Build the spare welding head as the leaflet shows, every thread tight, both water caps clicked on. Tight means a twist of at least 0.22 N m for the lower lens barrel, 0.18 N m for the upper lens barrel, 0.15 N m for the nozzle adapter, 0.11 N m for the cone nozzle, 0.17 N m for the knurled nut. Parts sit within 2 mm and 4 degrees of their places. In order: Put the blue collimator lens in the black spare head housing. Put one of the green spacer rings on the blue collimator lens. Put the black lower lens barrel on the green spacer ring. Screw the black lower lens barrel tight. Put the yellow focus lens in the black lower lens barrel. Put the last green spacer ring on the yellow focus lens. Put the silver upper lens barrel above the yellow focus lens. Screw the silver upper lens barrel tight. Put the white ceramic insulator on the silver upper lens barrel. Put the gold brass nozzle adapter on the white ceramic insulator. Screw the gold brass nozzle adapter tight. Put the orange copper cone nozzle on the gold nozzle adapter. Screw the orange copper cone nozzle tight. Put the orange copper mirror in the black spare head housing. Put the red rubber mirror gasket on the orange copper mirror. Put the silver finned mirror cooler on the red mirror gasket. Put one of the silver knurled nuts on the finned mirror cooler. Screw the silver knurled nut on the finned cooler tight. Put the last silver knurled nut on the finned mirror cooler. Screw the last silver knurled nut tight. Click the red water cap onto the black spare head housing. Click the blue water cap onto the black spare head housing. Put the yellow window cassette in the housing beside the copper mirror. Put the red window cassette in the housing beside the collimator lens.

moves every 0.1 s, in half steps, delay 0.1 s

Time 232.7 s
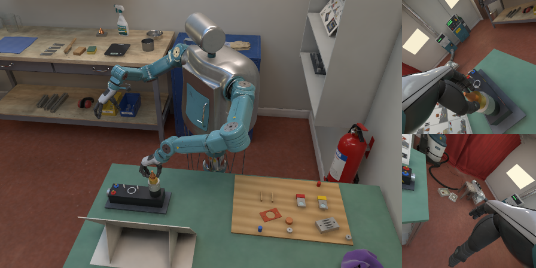C540 R368762608500600500417500444096t515488623i521606624m504606625e415746682 L435775507501600500599499490028t515475625i524433626m506432626e521699479

L498500499499410502500
L498498499499394502500e442526516
L498498499499388502500
L497500500497388500500e411518532
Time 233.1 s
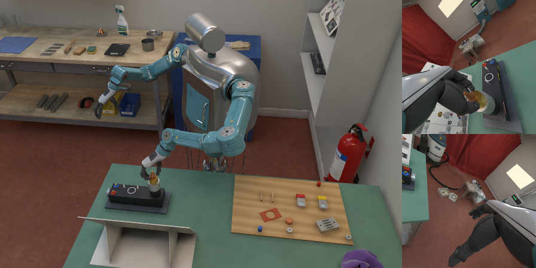C540 R368762608500600500417500444096t515488623i521606624m504606625e414746682 L435775506501600501586499551028t515475625i524433626m506432626e516705481

L499500502498390499500
L502500501498410499500
L502502501498452499500
L502502501
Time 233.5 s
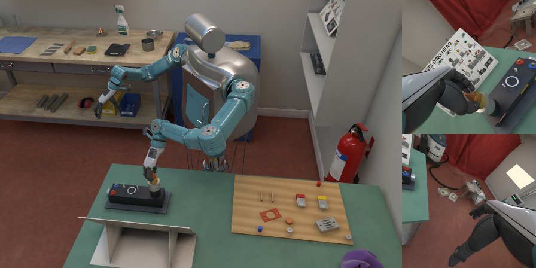C540 R368762608500600500417500444096t515488623i521606624m504606625e414746682 L435775506499600500528500596028t515475625i524433626m506432626e499710488

hold
hold
hold
hold
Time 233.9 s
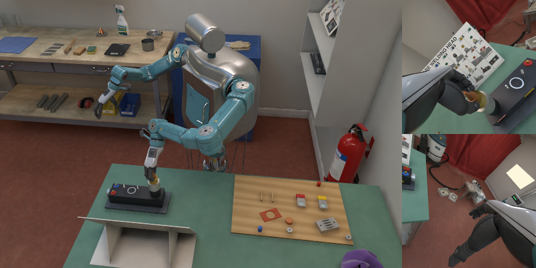C540 R368762608500600500417500444096t515488623i521606624m504606625e414746682 L435775506500600500521500598028t515475625i524433626m506432626e498710489

L500500497
hold
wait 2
L502500501500502500500t500494500i500507500m501505500
L502500501500506500500
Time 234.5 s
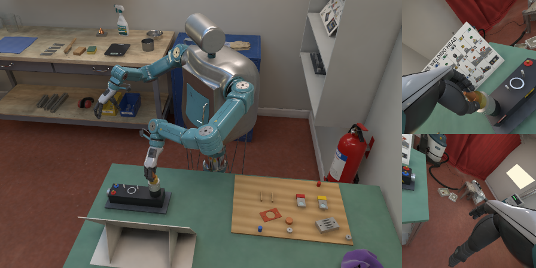C540 R368762608500600500417500444096t515488623i521606624m504606625e414746682 L435775506500600500522500598028t515475625i524433626m506432626e498710489

L501500498500514500500t500494500i500508499m500506500e506488495
L500502500501524498500t500500499i500503499m500506500
L500502500501550498500t500495498i500505498m500502499
L500502500500580500500t501488497i499507498m500503498
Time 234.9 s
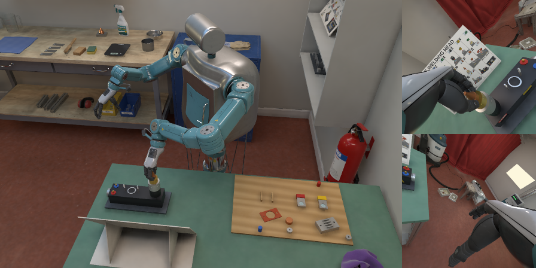C540 R368762608500600500417500444096t515488623i521606624m504606625e414746682 L435775506500600500531500595019t515472625i524438626m506438626e499708488

L502500501502600501500t501482495i498509497m499505497e580480466
L502500501502606501500t501482495i498509497m499506497
L500500500502608501500t501484495
L501500498501604498500i498510497e554470486
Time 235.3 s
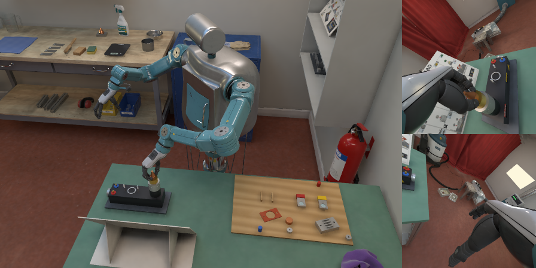C540 R368762608500600500417500444096t515488623i521606624m504606625e414746682 L435776506501600500584500555016t516469624i524439626m506438625e514705481

L501500498501586498500e521458496
L500500500502568501500
L500500500502558501500
L500500497500554500500
